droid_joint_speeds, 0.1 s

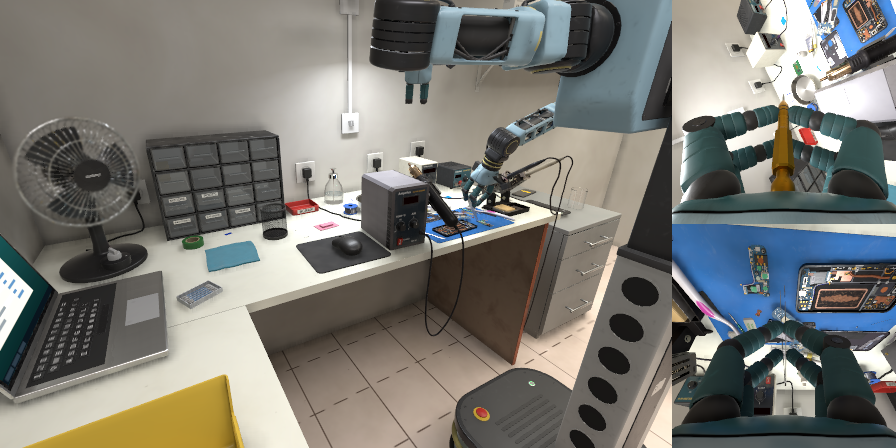R joints 64 27 -105 102 37 -68 -1, 437 -58 832, 36 1 -93, -4 100 0, 0, tips 19 -8 130, 19 7 131, -19 9 131, -19 -8 131. L joints 83 84 -71 135 -93 57 -164, 459 200 1170, 55 -42 -72, -57 44 -69, 4, tips 19 10 109, 19 -11 109, -19 -6 108, -19 6 108. Torso joints 785. Base. Camera -331 857 1214, 82 -42 -39, -46 -89 -2

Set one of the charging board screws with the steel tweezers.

[0.00, 0.00, 0.00, 0.00, 0.00, 0.00, 0.00, 1.00, 0.000, -0.006, 0.013, 0.000, 0.000, 0.000, 0.000, 0.000, 0.000, 0.000, 0.000, 0.000, 0.00, 0.00, 0.00, 0.00, 0.00, 0.00, 0.00, 1.00, 0.000, 0.000, 0.000, 0.000, 0.000, 0.000, 0.000, 0.000, 0.000, 0.000, 0.000, 0.000, 0.000, 0.000, 0.000, 0.00]
